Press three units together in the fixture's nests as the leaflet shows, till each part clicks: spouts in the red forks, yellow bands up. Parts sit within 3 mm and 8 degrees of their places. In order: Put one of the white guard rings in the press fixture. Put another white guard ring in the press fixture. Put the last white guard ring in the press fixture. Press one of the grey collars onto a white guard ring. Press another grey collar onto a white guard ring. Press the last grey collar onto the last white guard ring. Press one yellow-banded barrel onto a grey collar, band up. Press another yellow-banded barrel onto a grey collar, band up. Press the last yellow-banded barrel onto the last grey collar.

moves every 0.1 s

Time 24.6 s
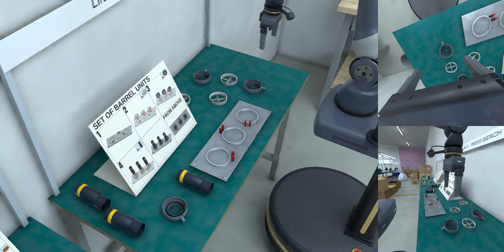C544 R579709589501600499446500416110e636607543

hold
R493498503500499500500
R482496508500497500500
R470500513500493500500
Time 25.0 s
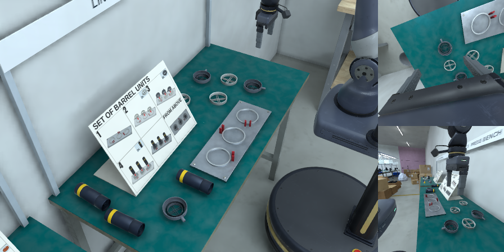C544 R576708590501600499448500415110e634608544

R461509517500488500496
R458519517500484500500
R462525515500482501492
R468530514500481501500
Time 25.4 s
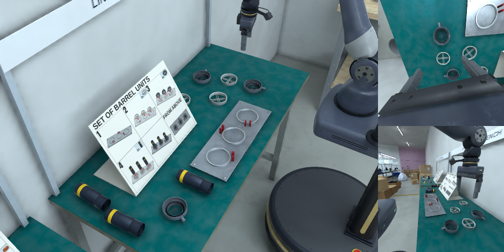C544 R557717598501600499471499404100e619617554

R474534512501482501495
R478537509501482501500
R483538507500482501500
R487542506500482501500
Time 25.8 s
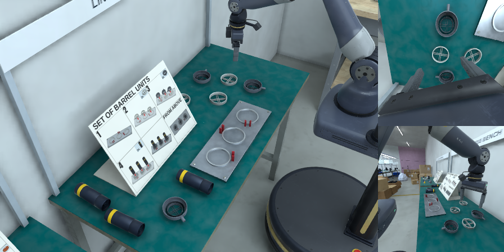C544 R547734602501600499499499400095e607628561

R489546505501482501500
R492547503501483500500
R496546502500485500500
R499538501500490501500
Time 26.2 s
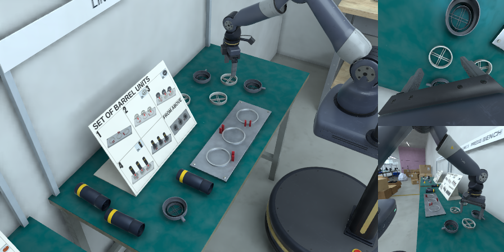C544 R544752603501600499521499402095e598639566

R500527501
R500515500501499501500
R501507500
hold
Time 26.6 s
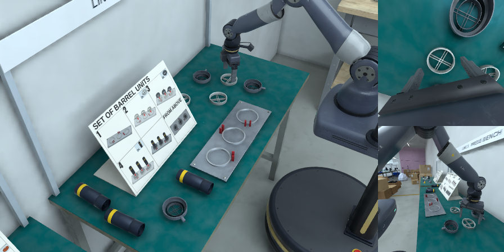C544 R544761603500600500525500403095e596644568

hold
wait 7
R501506499
R501514499
R501516499
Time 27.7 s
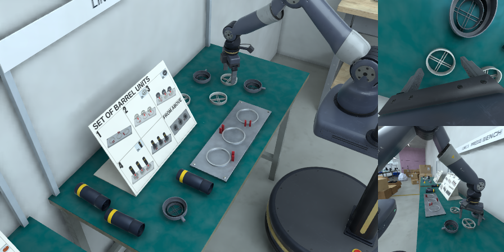C544 R544764603500600500525500403095e595646569

R501512500
R501506500
hold
hold
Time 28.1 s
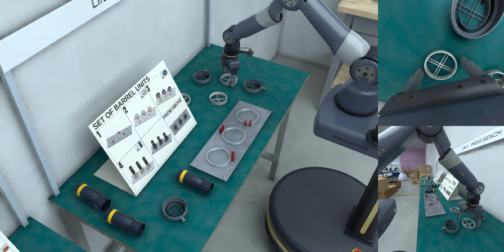C544 R544768603500600500525500403095e594648570

R501499500500500500469
hold
hold
hold
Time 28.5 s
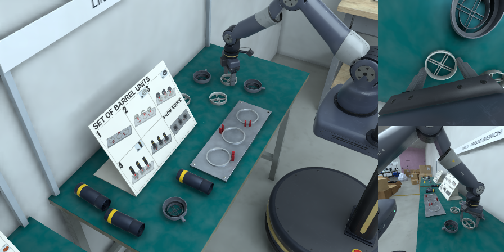C544 R544767603500600500525500403077e594648570

hold
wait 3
R502489493
R504479485500498500500
R506477472500495500500
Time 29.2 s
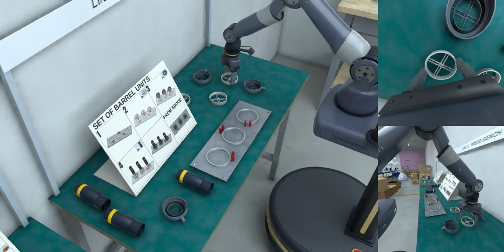C544 R545763600500600500526500403076e595644567

R508481461500493500500
R510484455500492500500
R511488453499490500500
R511492452499489499500
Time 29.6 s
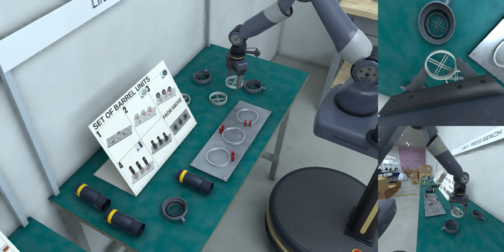C544 R548757584500600501536501407076e598633556

R511493452500489499500
R511495451500489500500
R511496451499490500500
R511498451499490500500
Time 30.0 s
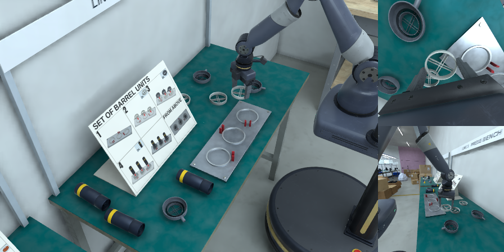C544 R553754560500600500553500415076e600626544

R510500452499490500500
R510502454499492500500
R509504460500494500500
R507507473500496500500
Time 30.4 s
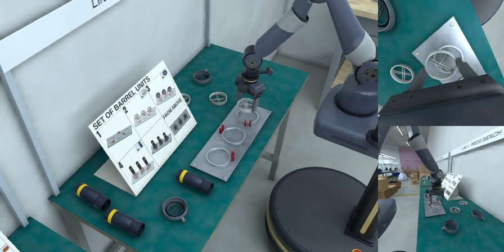C544 R557755540500600501563500422076e601623534

R504510488
R501508497
R501504499
R501501500
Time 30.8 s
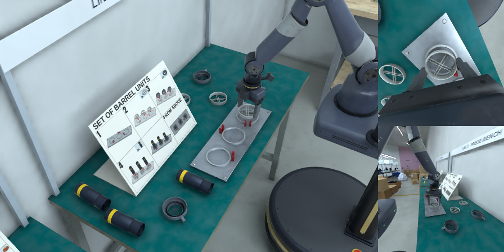C544 R558758537500600500564500423076e599625532

hold
hold
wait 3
R501505501
R502510501500501500500
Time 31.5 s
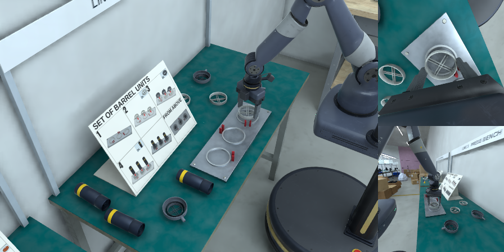C544 R558760537500600500564500423076e598626532

R502511501
R502508500
R501506500
R500504500
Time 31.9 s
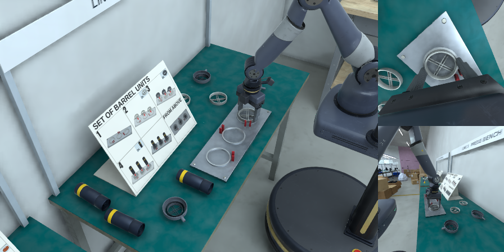C544 R559764537501600500563500423076e595628533

hold
hold
hold
R502499500500500500519
hold
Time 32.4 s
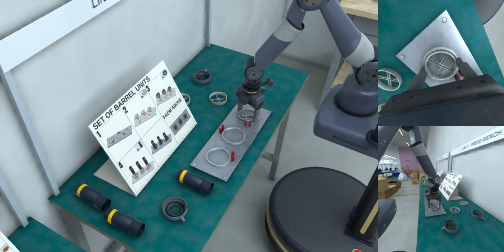C544 R559764537501600500563500423079e595629533

hold
R500500501
hold
hold
